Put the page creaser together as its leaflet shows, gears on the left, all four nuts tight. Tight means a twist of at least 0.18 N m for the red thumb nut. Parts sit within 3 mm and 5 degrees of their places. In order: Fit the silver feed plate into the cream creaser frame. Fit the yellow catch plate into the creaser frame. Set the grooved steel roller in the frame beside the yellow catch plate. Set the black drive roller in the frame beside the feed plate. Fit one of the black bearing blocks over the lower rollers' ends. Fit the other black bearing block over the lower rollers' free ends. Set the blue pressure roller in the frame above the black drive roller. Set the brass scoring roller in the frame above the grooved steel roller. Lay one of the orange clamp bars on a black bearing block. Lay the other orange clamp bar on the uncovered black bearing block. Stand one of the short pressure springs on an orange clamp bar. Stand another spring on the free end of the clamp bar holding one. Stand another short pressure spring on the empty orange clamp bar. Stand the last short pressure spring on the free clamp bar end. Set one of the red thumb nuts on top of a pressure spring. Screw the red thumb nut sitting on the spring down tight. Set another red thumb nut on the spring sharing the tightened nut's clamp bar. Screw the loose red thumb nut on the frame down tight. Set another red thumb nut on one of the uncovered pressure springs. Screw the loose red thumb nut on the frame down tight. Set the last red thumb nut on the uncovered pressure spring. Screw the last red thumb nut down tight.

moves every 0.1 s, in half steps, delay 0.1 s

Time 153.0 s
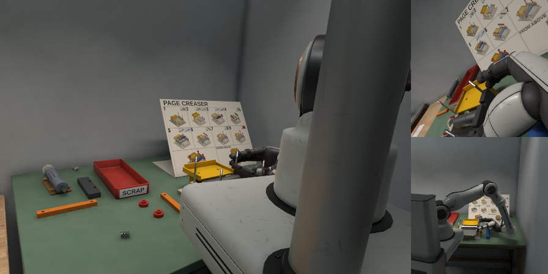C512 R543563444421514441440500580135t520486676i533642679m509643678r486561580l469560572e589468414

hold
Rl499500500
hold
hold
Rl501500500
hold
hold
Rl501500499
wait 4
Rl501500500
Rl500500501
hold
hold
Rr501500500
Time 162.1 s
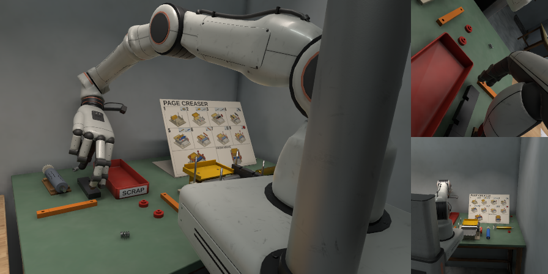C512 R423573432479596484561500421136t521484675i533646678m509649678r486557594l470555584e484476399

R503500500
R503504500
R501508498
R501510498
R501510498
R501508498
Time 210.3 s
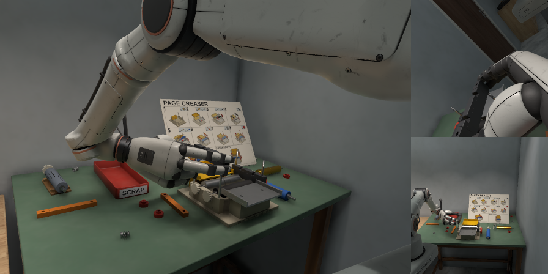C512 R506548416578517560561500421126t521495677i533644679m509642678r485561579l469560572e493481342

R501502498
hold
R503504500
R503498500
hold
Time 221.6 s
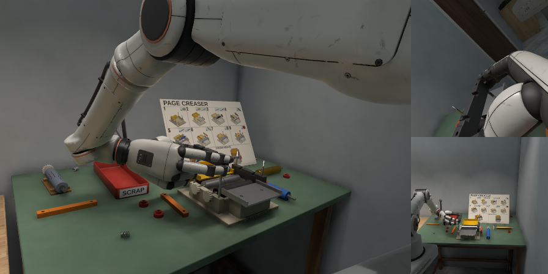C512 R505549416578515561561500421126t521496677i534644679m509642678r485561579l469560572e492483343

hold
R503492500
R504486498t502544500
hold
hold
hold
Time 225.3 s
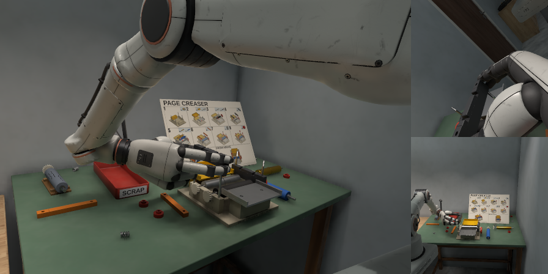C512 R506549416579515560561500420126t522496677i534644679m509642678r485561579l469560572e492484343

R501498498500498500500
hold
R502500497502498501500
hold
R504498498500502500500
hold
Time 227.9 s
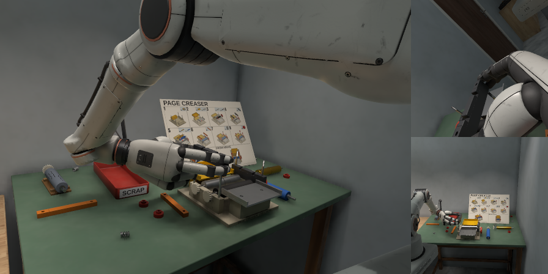C512 R505549416578515561561500421126t522496677i534644679m509642678r485561579l469560572e492483342

R501496498
R501492498
R498494496
R496496495
hold
hold
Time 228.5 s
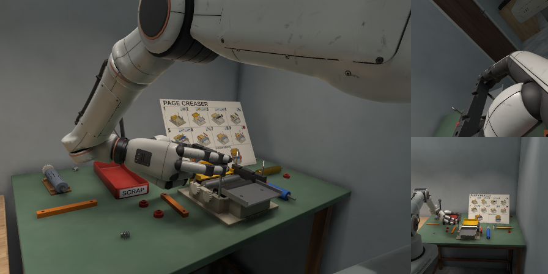C512 R504548415578515561561500421126t522496677i533644679m509642678r485561579l469560572e492482342

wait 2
R503500500
R503500500498500499500
R503502500
R503502500500500500500
R503502500
R503502500
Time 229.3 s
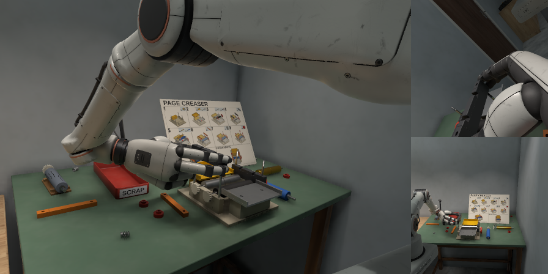C512 R504549415578515560561500421126t522496677i533644679m509642678r485561579l469560572e492483342

R503502500
R503504500
R501502498
R501502498
R503506500
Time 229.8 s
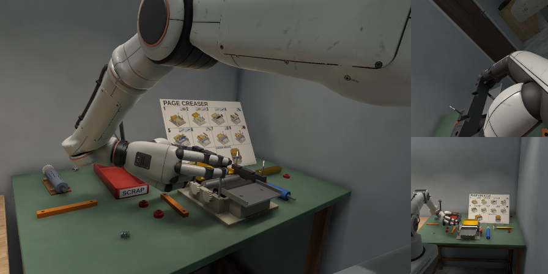C512 R504550415578515560561500421126t522496677i533644679m509642678r485561579l469560572e492485342

R503510500
R501510498
R501508498
R503506500
R503506500
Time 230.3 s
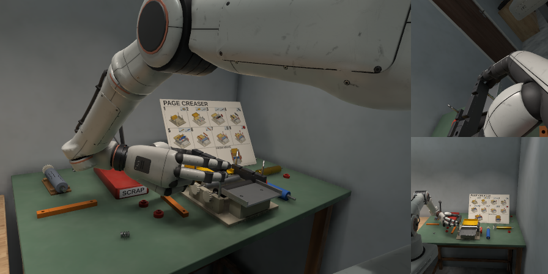C512 R504553415578515560561500421126t522496677i533644679m509642678r485561579l469560572e492487342

hold
R501502498
R501502498
R503504500
R503498500
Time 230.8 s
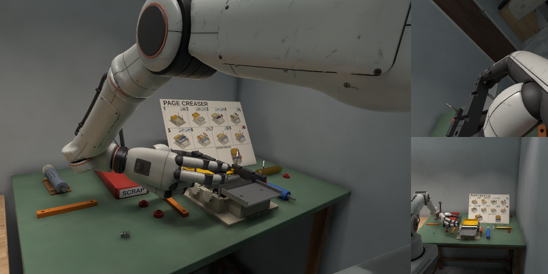C512 R504554415578515560561500421126t522496677i534644679m509643678r485561579l469560572e491488343

hold
hold
hold
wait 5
R504498498
hold
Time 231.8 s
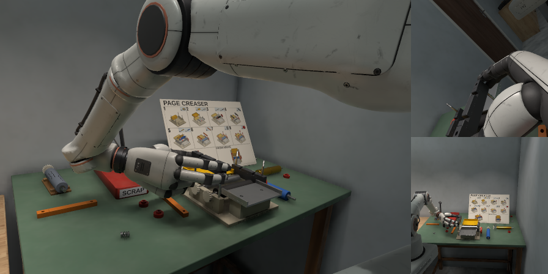C512 R504554415578515560561500421126t522496677i534644679m509642678r485561579l469560572e491488343

R503500500
R502500501
R502498501500502500500
R502498501
R500500500
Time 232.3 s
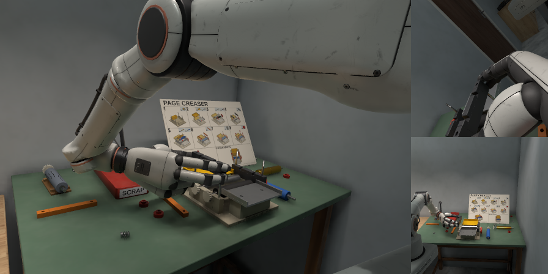C512 R504554415579515560560500420126t522496677i533644678m509643678r485561579l469560572e492488343

R501500498500498500500
R501500498
hold
hold
hold
R501498498502498501500
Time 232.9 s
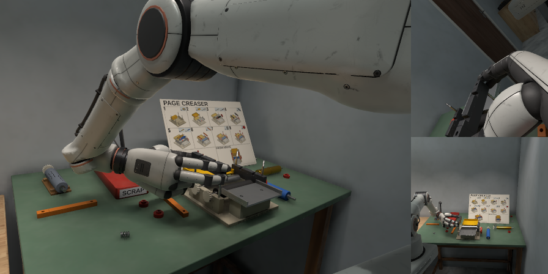C512 R504554415578515560561499421126t522496677i533644678m509643678r485561579l469560572e491489343

R500498497502496501500
hold
R500500497500500500500
R501500498
R501500498500502500500
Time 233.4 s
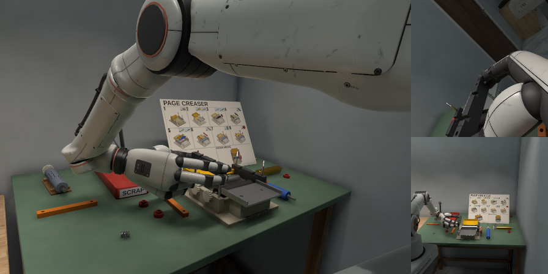C512 R504554415578515561562500421126t522496677i533644678m509643678r485561579l469560572e491488342

hold
R503500500
R504500501500498500500
hold
R503498500500498500500
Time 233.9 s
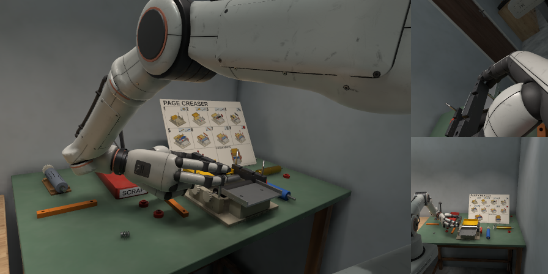C512 R504555415578515561561500421126t522496677i533644678m509643678r485561579l469560572e491489343

hold
hold
R502500501
R502504501
R503508500
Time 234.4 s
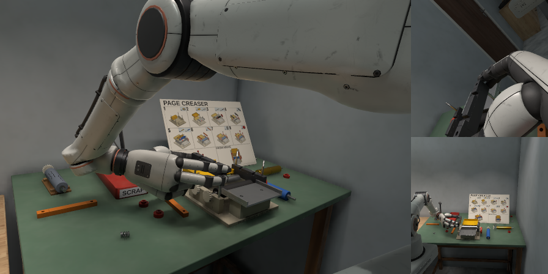C512 R504555415578515561562500421126t522496677i533644678m509643678r485561579l469560572e491489343

R503510500
R502510501
R502508501
R503508500
R503510500
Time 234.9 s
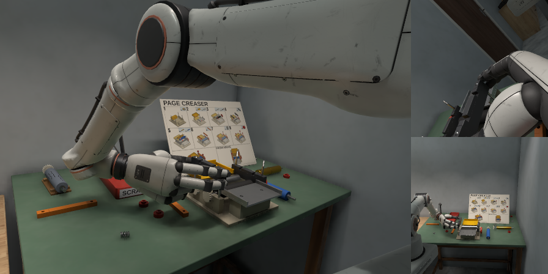C512 R504558415578515561562500421126t522496677i533645678m509643678r485561579l469560572e491491343

R502510501
R502510501
R502508501
R503510500
R503510500
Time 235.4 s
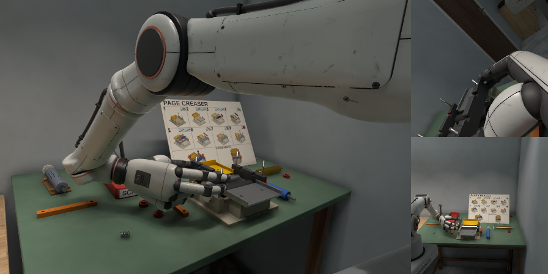C512 R504561415578515561562500421126t522496677i533645678m509643678r485561579l469560572e491494343

R502510501
R502508501500500503500
R502508501
R502510501
R503510500
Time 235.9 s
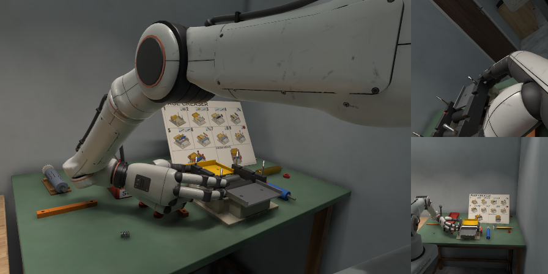C512 R505564415578515561561500421126t522496677i533645678m509643678r485561579l469560572e491497343

R503510500
R500508500
R500508500
R502510501
R502510501
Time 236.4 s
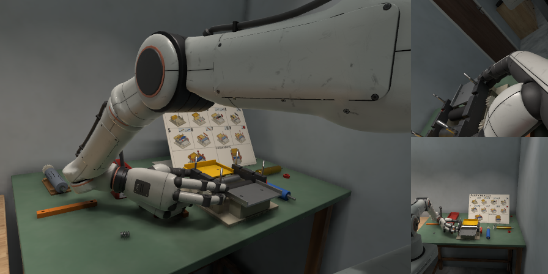C512 R504567415578515561561500421126t522496677i533645678m509643678r485561579l469560572e491500343

R503498500500500500500
hold
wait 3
Rt501538501i499481504m500480500
Rt500517502i500492502m500491501
Rt500499500i500501500m500501500
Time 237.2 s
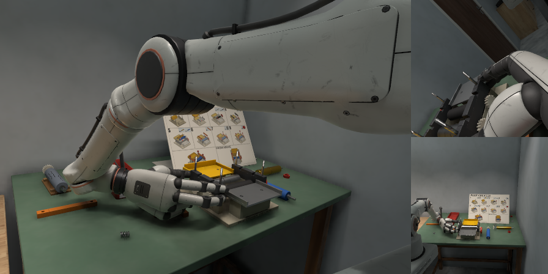C512 R504568415578516561561500421126t521496677i533645678m509643678r485561579l469560572e491501343

hold
Rt500499500i500501500m500501500
Rt500499500m500501500
Rt501498500m500503500
Rt501492499i500501500m500504500r500498506l501497504
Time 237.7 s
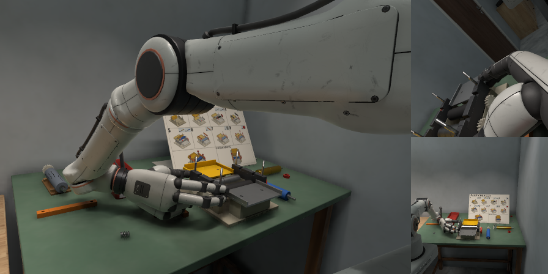C512 R504568415578516561561500421132t521493677i533647678m509646678r485561579l469560572e491501343

Rt500492499m500503500r500498505l500498505
Ri500502500r501497509l500498509
Rr501500506l500498506
Rt500499500r500500505l502497509
Rr500500503l502499509
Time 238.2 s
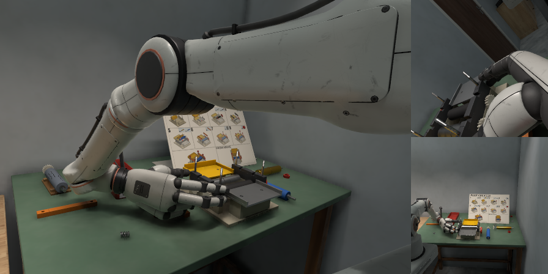C512 R504568415578516561561500421136t521485675i533649677m509649678r486558589l469556581e491501343

Rr499500503l501500508
Rr500499502
Rr500499502l500501501
Rl500501499
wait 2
R501494498l500500498
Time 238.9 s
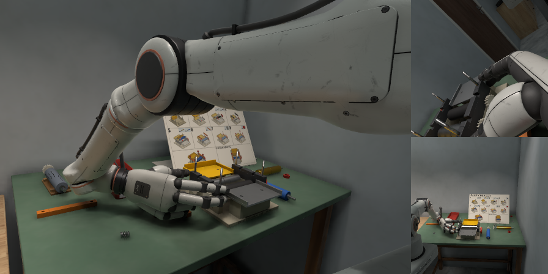C512 R504568415578516561561500421136t522484675i533648677m509649678r486557594l470556589e491501343

R501488498l500500497
R503484500
R504482498l501500498
R504480498
R502476497
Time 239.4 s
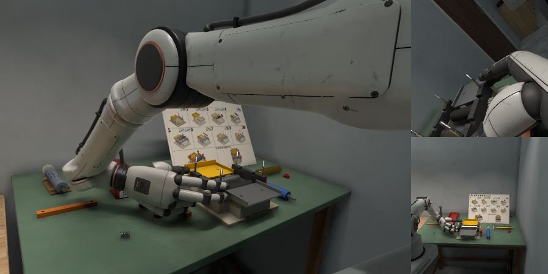C512 R504565415578515561562500421136t522484675i533648677m509649678r486557594l470556586e491498343

R501470493498500499500
R498462486497498498500
R498456480497496498500
R498454476496496495500t500505501i500497501m500497500
R502452474495498494500t500510502i500492501m500492500
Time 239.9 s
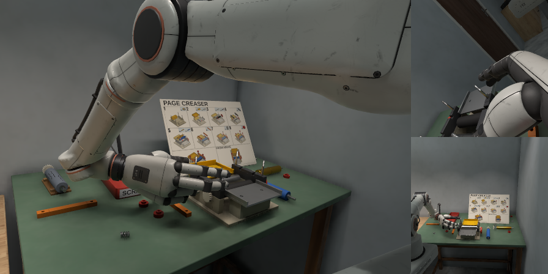C512 R503556413577516562563498423136t522484675i533648677m509649678r486557594l470556585e490487341

R509450472495498494500t500515501i500488501m500488500
R518450474495498494500m500488500
R524452476493500492500i501496498m500488500
R533454487492500494500i501494499m500488500
R541458496491500495500t499501498i500490499m500488500
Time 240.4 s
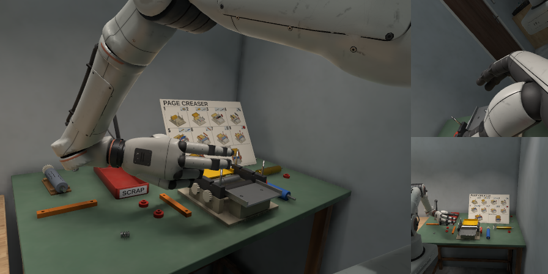C512 R506543406575515564566489426111t522502679i533635679m509634678r486557594l470556585e491471337

R547462501488500496500t500508500i500489500m500488500
R544468502486498495500t500512500i500489500m500488500
R539472505484496495500t500512500i500488500m500488500
R536476505484494495500t500510500i500488500m500488500
R537478508484492498500t500510500i500488500m500488500
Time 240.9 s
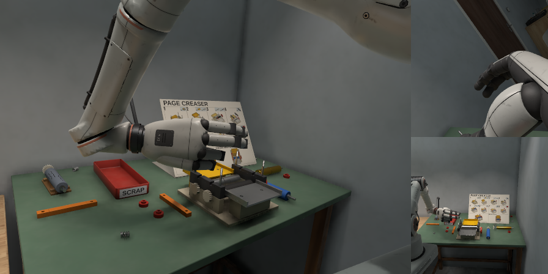C512 R516534407573521565568477431083t522512677i534618678m509614678r486557594l470556585e497458336

R538478509483492499500t500510500i500488500m500488500
R539478508481492498500t500510500i500488500m500495500
R540480511483492499500t500510500i500494500m500495500
R541478512483492502500t500510500i500496500
R545478514482492504500t500503499i500497499m500496499r500500499l500500499
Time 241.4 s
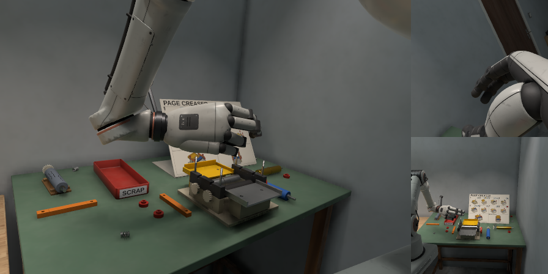C512 R526529410567531567574465442051t522527677i534600678m509600678r486557594l470556585e504447333

R549478515484492505500t501513497i499491498m500492497r500500497l500500496
R549480515482492506500t500503500i500499500m500501500r499500500l500500499
R548480517484492508500t500507499i500499500m500498500r500500499l500500499
R548480517485492509500t499496501i500504501m500505501r500500502l500499502
R548482517484492511500t499498501m500502501
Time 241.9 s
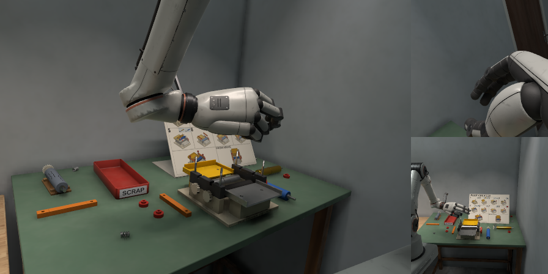C512 R538524414559545566580461455037t522537676i533595677m509595677r486557593l470556584e515434329

R546486516486490512500
R545488514486490512500
R542488515487490513500
R534492511487490513500
R529496508489488511500
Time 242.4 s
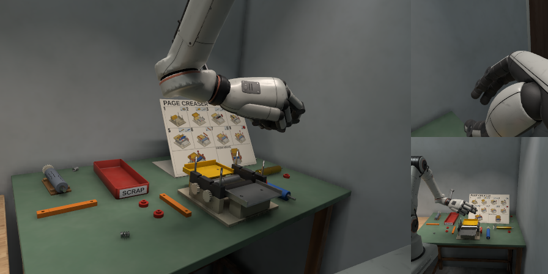C512 R549522418547560564588465468041t521535677i533597678m509598678r486557594l469555585e527424323

R525498507490488513500
R520500503490488513500
R514504501489488511500
R510506497490488510500
R504506498494488508500
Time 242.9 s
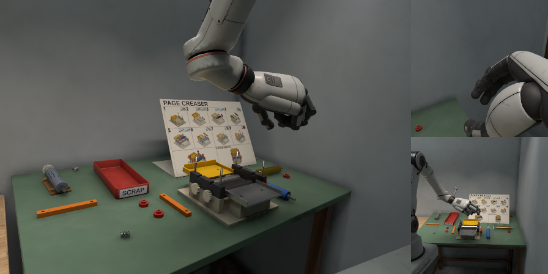C512 R554523420532571562595473482041t521535677i533597678m509598678r486557594l469555585e536418316

R502506497495492506500
R502504497494494505500
R500504497495494504500
R500502497498496503500
hold
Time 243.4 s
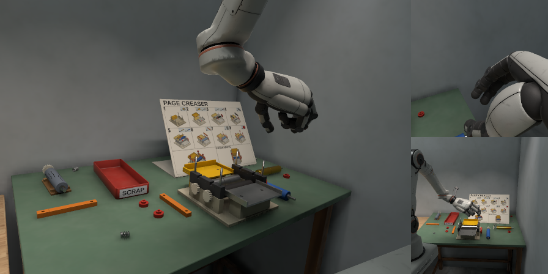C512 R554525420523576560597478491041t521535677i533597678m509598678r486557594l469555585e539416312

hold
hold
B503497500
B510488500
B519477500
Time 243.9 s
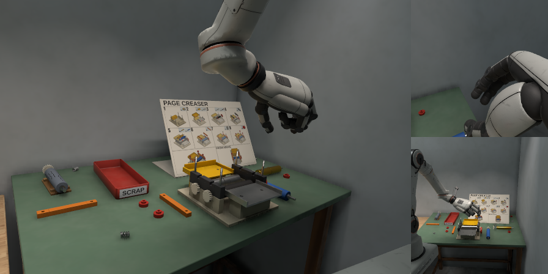C512 R554525420522577560597478492041t521535677i533597678m509598678r486557594l469555585e539415312

B528467500
B534460500
B535459500
B532462500
B526469500
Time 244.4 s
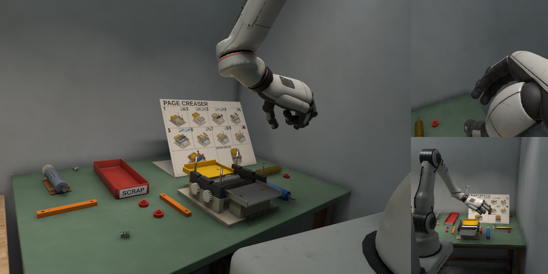C512 R565526444522577560597478492041t521535677i533597678m509598678r486557594l469555585e549415333

B518479500
B508490500
hold
hold
hold
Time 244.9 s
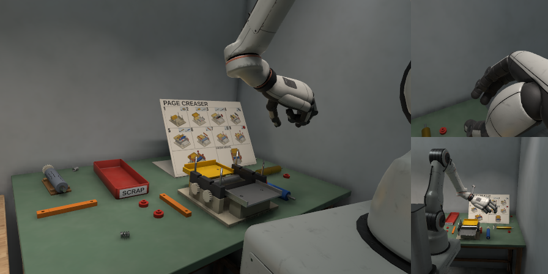C512 R569525453522577560597478492041t521535677i533597678m509598678r486557594l469555585e554415345

hold
hold
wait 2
R501504498e500506500
R501516498e500518500
R501530498e500532500
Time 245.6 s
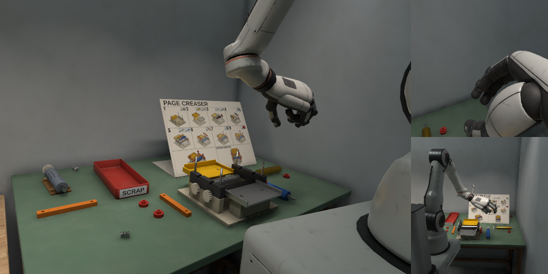C512 R569526453522577560597478492041t521535677i533597678m509598678r486557594l469555585e554416345

R501542498e499542502
R501552498e498546506
R501548498e498544506
R501542498e499542502
R501538498e501540498
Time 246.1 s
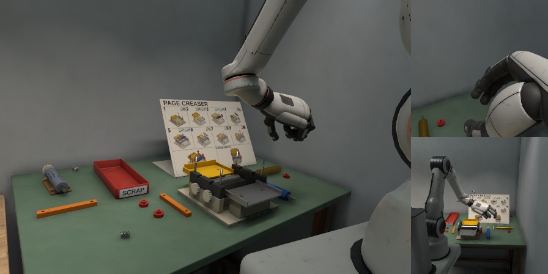C512 R569538453522577560597478492041t521535677i533597678m509598678r486557594l469555585e553427346

R501538498e501540498
R501540498e500540500
R501538498e500540500
R501540498e500540500
R501538498e500540500
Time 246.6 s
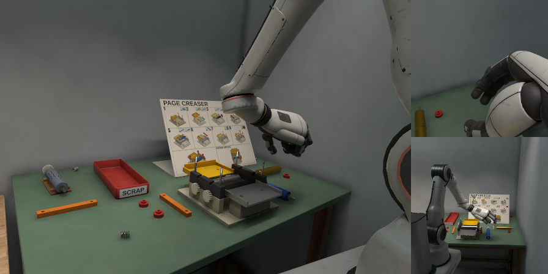C512 R569549453522577560597478492041t521535677i533597678m509598678r486557594l469555585e553438346

R501536498e501540498
R501536498e501540498
R501528498e502538494
R500518500e503528492
hold
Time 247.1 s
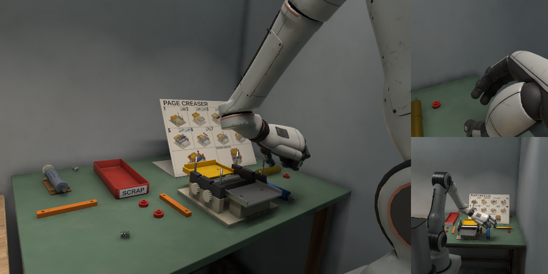C512 R569560453522577560597478492041t521535677i533597678m509598678r486557594l469555585e554449345

R501500498
hold
hold
hold
R503500500495494504500
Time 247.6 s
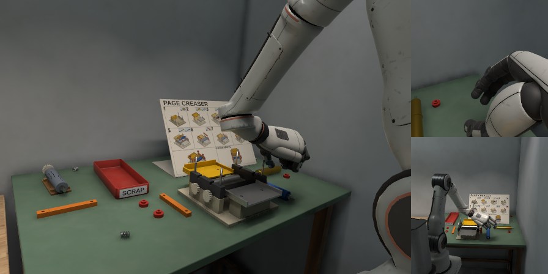C512 R569560453522577560597478492041t521535677i533597678m509598678r486557594l469555585e554450345

R504502501491488505500
R507504501485484509500
R507506501479480511500
R506504502477476510500
R505506504477476510500
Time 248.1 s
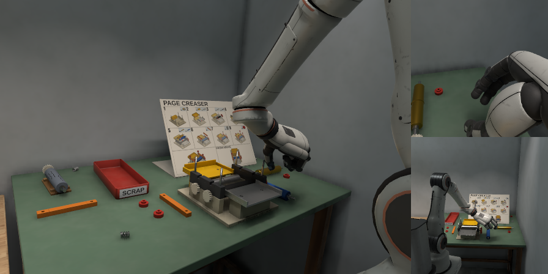C512 R569562453508585551599485508041t521535677i533597678m509598678r486557594l469555585e558448340

R505508504477476510500
R505506504475474509500
R505506504474474508500
R505506504475476506500
R504508505476476504500
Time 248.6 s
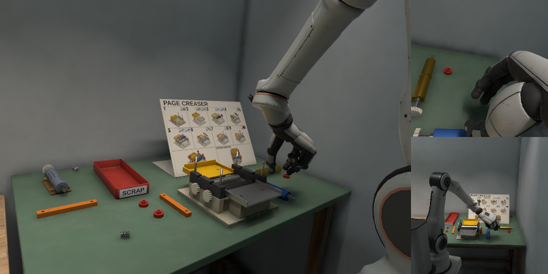C512 R569565453491595530594498533041t521535677i533597678m509597678r486557594l469555585e563446336

R502508504475476503500
R502510504475476503500
R501510506476474502500
R501508506476474499500
R500508503478478498500
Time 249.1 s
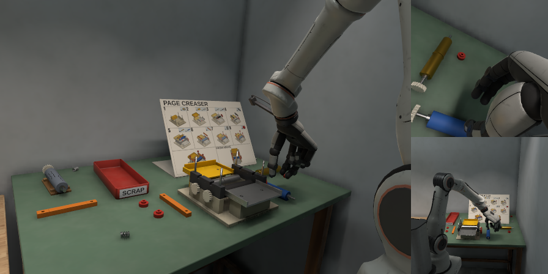C512 R569569454485599503584511554041t521535677i533597678m509597678r486557594l469555585e565448341

R500506503483484499500
R502504501487488500500
R500500500
R500498497500498500500
hold
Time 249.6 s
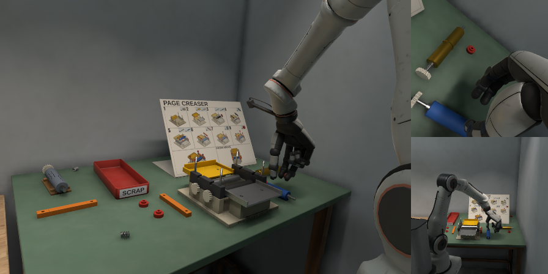C512 R569570454486598489577518561041t521535677i533597678m509597678r486557594l469555585e565450347

hold
R486518492
R471534485498500499500
R469536484
R477528487
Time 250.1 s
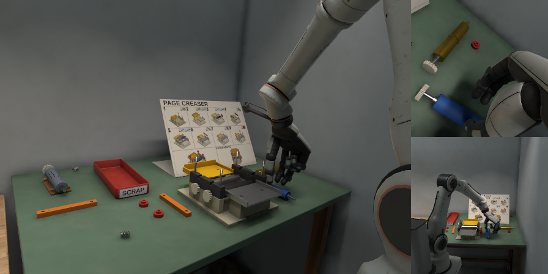C512 R565575452487598489577518561041t521535677i533597678m509597678r486557594l469555585e564450347

R486522492
R492516494
hold
R500500497
hold
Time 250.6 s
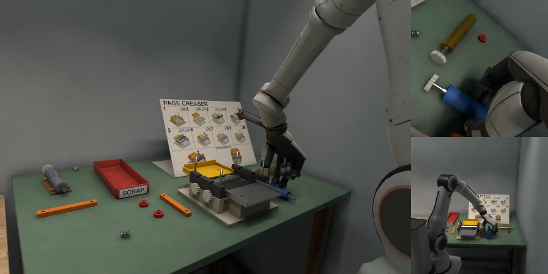C512 R562579450487598489577518561041t521535677i533597678m509598678r486557594l469555585e563451349

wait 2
R500500500
R500502500
R501502498
R501502498t500504500i500498500m500497500
Rt500506500i500496500m500494500
